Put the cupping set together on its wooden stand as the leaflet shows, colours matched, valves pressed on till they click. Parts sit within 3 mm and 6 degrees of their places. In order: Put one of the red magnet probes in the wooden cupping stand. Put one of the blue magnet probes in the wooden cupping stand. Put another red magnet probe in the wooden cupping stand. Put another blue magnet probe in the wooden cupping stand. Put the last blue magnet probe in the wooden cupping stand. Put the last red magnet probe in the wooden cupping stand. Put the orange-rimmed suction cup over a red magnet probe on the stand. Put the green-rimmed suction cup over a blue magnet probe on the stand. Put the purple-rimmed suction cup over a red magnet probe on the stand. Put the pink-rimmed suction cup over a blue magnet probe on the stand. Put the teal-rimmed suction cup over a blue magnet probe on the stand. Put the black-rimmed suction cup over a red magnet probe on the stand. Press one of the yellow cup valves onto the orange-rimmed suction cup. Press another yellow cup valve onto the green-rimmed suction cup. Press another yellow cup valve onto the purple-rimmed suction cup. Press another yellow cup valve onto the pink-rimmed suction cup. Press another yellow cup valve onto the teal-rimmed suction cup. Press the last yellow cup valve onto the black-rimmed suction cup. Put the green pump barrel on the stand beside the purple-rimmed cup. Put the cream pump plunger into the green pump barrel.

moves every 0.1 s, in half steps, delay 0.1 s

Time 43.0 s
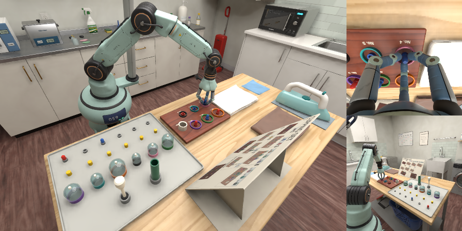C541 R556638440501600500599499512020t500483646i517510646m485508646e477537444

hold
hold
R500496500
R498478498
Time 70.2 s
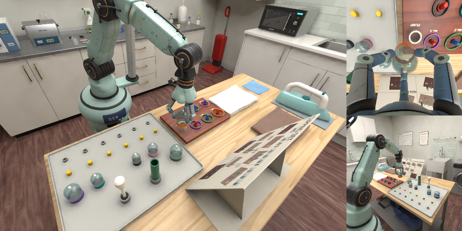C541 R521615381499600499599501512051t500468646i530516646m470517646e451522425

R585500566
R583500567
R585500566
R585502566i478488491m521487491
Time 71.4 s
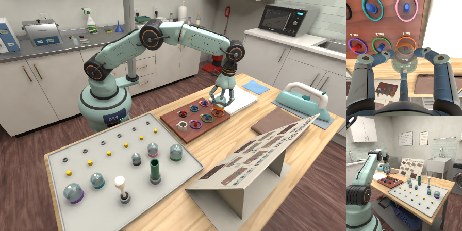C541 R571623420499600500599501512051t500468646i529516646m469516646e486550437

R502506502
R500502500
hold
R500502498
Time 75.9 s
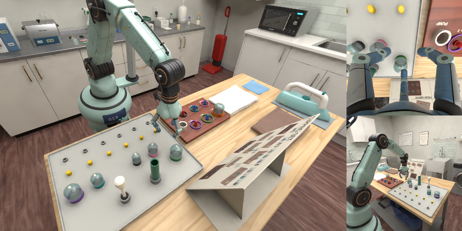C541 R504624367501600501599499513065t500459647i535521646m465520646e447523420

R498504498
hold
hold
R510498486
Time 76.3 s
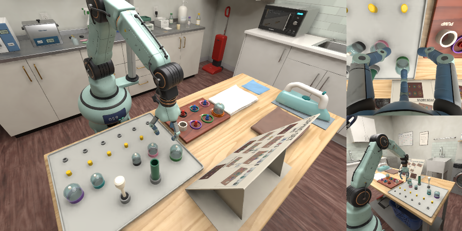C541 R503625366500600500599500513065t500459647i535521646m465520646e447523420

R522498468
R533500451500502500500
R538500442
R533500449
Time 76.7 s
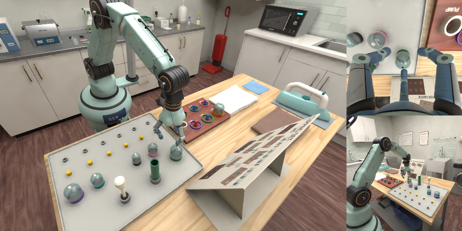C541 R508625358500600500599500512065t500459647i535521646m465520646e451527416

R523500462
R511500480498500500500
hold
hold
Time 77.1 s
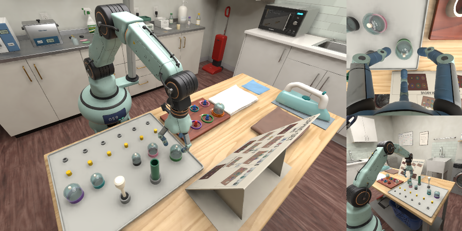C541 R512625352500600500599500512065t500459647i535521646m465520646e455534410

hold
R500516500
R500534498
R500546498
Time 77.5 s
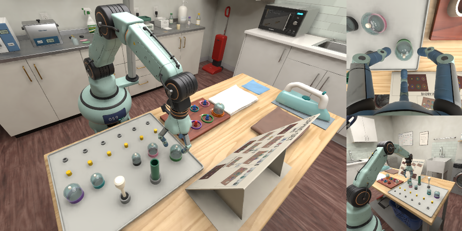C541 R512627352500600500599500512065t500459647i535521646m465520646e455534410

R500548498
R500540500
R500528500
hold
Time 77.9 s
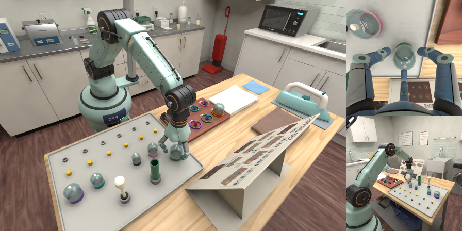C541 R512637351500600500599500512065t500459647i535521646m465520646e457538408

R500504500
hold
Rt500512500i491494500m510495500
Rt500504499i495497499m505497499
Rt500503500i497498500m503499500
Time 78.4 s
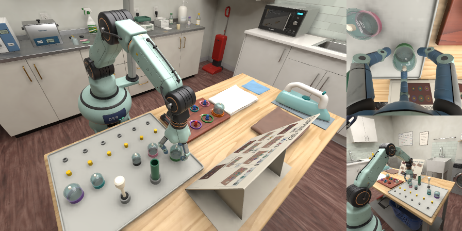C541 R512637351500600500599500512061t500461647i533520646m466519646e457538408

Rt500505500i496498500m504498500
Rt500504501i497498501m503498501
Rt500505500i496498500
Rt500504499i495497499m504497499
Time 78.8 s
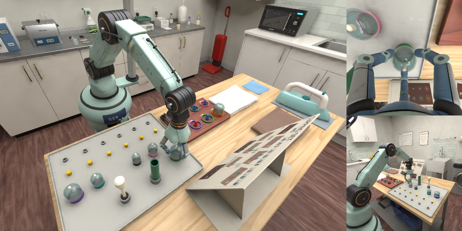C541 R512637351500600500599500512050t500467647i529517647m471517647e457538408

Rt500511496i487492495m513493495
Rt500517493i479487490m521488490
Rt500518493i478487490m522487490
R500490502
R501472504m520487491
R510452515
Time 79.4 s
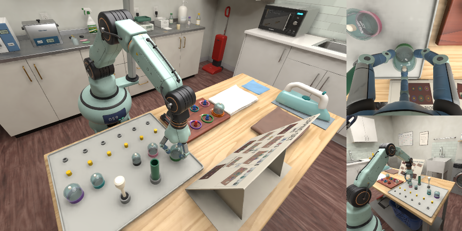C541 R512637351500600500599500512046t500469646i527516646m473516646e457537408

R525436535
R543436556
R556452575
R563470586
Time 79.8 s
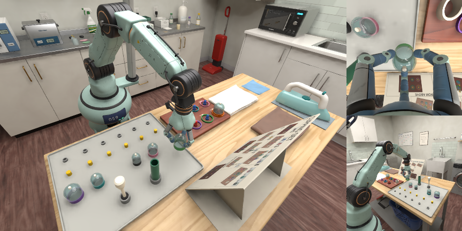C541 R518625358500600499599500512046t500469646i527516646m473516646e457533414

R564482588
R564492590
R566498589
R568500591
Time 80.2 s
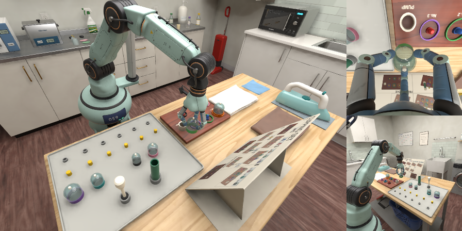C541 R531620377500600499599500512046t500469646i527516646m473516646e461531421

R566500589
R564502588
R563508586
R551516569
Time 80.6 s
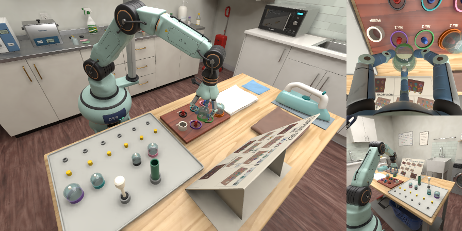C541 R546620397500600499599500512046t500469646i527516646m473516646e469534428

R535524545
R518522526
R507510509
R500502502
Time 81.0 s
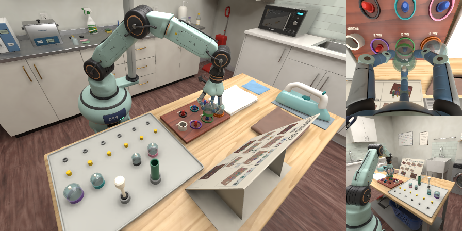C541 R555624408500600499599500512046t500469646i527516646m473516646e474538432

hold
hold
R500514498504500499500
R499526496504500501500
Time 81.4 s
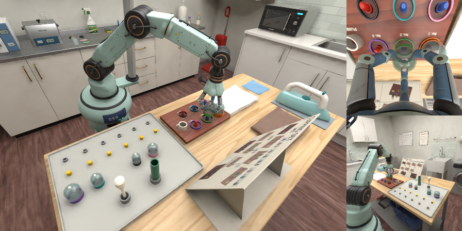C541 R555625408500600500599500512046t500469646i527516646m473516646e474538432

R500532498
R500530500
R500522500
R500516500
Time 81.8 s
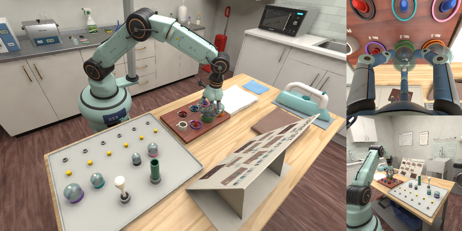C541 R555631408499600502599500512046t500469646i527516646m473516646e476540431

R500514500i480486490
R500512500
hold
R500502500
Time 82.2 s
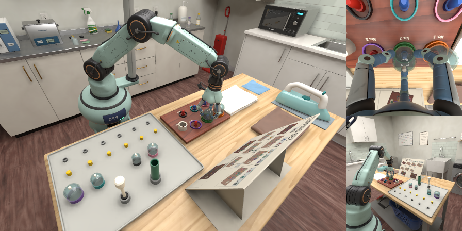C541 R555634408500600501599500512046t500469646i527516646m473516646e477541431

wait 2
Rt500513496i484490494m515490494
Rt500504499i494496499m505497499
Rt500499500i501500500m499500500
Rt500497500i502501500m497502500
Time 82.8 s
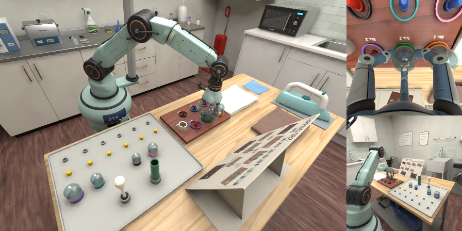C541 R555634408500600501599500512047t500469646i528516646m473516646e477541431

Rt500495500i504502500m496502500
Rt500491500i507504500m492504500
Rt500493500m494503501
Rt500496500i504502500
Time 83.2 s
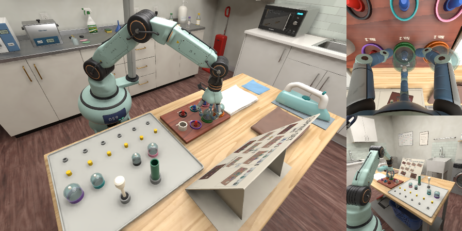C541 R555634408500600501599500512058t500463647i532518647m468519646e477541431

R500496500i501501500
R500480500
R498458498t500501500i499500500m501499500
R486434490t500506499i493496499m507496498
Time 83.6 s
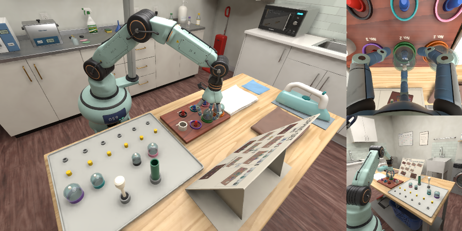C541 R555633408500600501599500512066t500459647i535520647m464521647e476540431

R470424478t500501500i499499500m501499500
R445442458t500507499i491495498m509495498
R424466440t500499501i502501501m498501501
R415486432
